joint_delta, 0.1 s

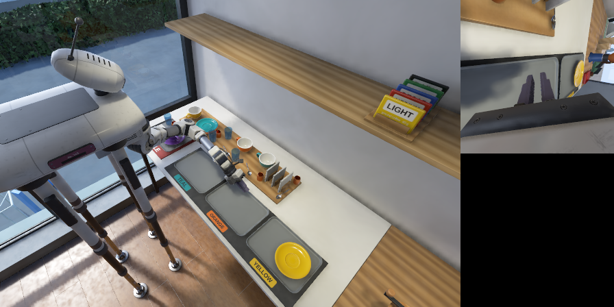R joints -24 67 96 124 134 56 59, 570 -413 73, 19 -70 -68, 18 -66 73, 14. Torso joints 634. Base. Camera 17 -912 1123, 46 52 -72, 75 -66 1

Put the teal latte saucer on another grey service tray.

R416509520556504531477500 B500500500
